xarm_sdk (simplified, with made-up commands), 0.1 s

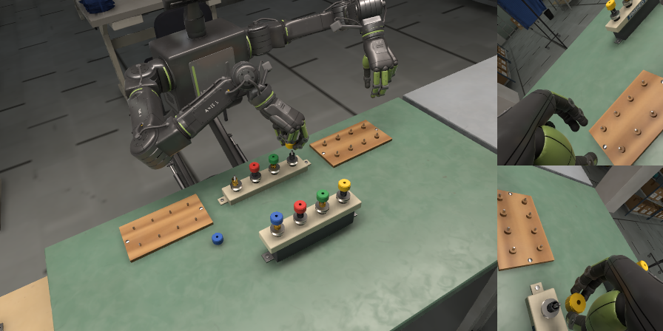R 492 4 112, -1 -1 -100, 82 57 -1, 20, tips 15 30 124, 24 65 125, 7 64 125, -10 41 57, -21 40 51. L 489 312 150, 0 0 -100, -93 36 0, 37, tips 16 -21 124, 23 -73 126, 6 -73 125, -10 -40 66, -21 -39 59. Base. Camera 1113 -468 743, -65 35 -67, 55 83 -10
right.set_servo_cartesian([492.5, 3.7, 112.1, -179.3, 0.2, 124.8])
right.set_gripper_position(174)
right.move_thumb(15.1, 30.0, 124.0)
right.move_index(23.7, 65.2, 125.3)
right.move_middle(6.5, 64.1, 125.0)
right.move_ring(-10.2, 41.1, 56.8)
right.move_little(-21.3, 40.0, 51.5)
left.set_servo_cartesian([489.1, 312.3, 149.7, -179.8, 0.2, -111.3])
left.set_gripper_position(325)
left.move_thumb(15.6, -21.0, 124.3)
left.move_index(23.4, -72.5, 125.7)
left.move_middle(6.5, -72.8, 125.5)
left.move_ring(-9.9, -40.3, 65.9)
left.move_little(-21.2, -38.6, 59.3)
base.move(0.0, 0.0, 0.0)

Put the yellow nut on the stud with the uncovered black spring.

right.set_servo_cartesian([488.3, 13.9, 103.5, -179.5, -0.3, 127.4])
right.set_gripper_position(43)
right.move_thumb(16.7, 42.4, 120.5)
right.move_index(22.6, 58.4, 123.6)
right.move_middle(5.9, 58.4, 123.0)
right.move_ring(-10.2, 43.1, 56.0)
right.move_little(-21.1, 40.4, 51.5)
left.set_servo_cartesian([488.9, 311.9, 150.1, -179.8, 0.2, -111.3])
left.set_gripper_position(326)
left.move_thumb(15.5, -21.1, 124.3)
left.move_index(23.8, -73.2, 125.7)
left.move_middle(6.0, -73.0, 125.1)
left.move_ring(-9.9, -40.1, 66.2)
left.move_little(-20.9, -38.7, 59.3)
base.move(-0.1, 0.1, 0.0)
